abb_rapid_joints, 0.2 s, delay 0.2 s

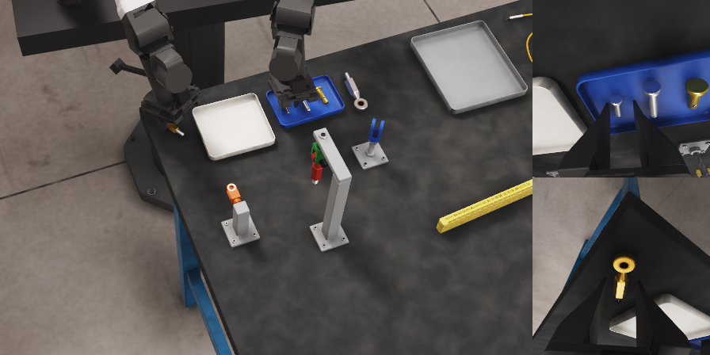R joints 19 30 91 38 85 -17, 476 -155 18, 30 20 -93, -59 81 -2, 36. L joints 26 40 74 48 99 25, 490 105 18, 33 2 -94, -2 100 2, 28. Camera 1540 -301 1452, -51 18 -84, 26 96 5
T_ROB_R: MoveAbsJ [18.9,30.5,90.8,38.2,84.8,-16.6], vmax, fine, tool0;
T_ROB_R: g_MoveTo 36.0;
T_ROB_L: MoveAbsJ [25.6,40.4,74.3,48.4,99.5,24.9], vmax, fine, tool0;
T_ROB_L: g_MoveTo 27.8;

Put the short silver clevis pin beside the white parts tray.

T_ROB_R: MoveAbsJ [18.9,30.7,91.5,36.9,84.8,-16.5], vmax, fine, tool0;
T_ROB_L: MoveAbsJ [25.6,40.4,74.6,46.7,99.5,24.9], vmax, fine, tool0;
T_ROB_L: g_MoveTo 27.9;
